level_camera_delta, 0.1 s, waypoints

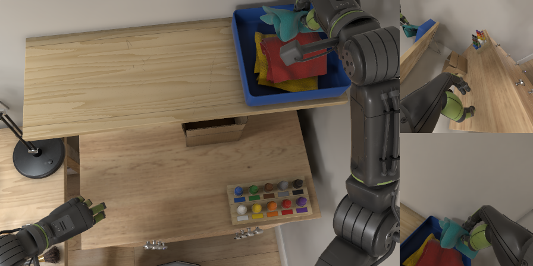R 194 528 414, -5 90 42, -13 -43 90, 3, tips 11 33 124, 23 50 125, 6 53 126, -10 43 56, -22 42 51. L -263 887 81, 1 95 30, -89 15 -43, 35, tips 15 -22 125, 24 -72 125, 6 -72 125, -10 -40 66, -21 -39 59. Base. Camera 1044, 1 95 32, 100 -1 0

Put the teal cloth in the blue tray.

R500503501496500499498t505513496i498493497m500493496r501500500l500500500 L499500499500501500499t500499499i500501501m500499500r500500500l500500500 B500500500
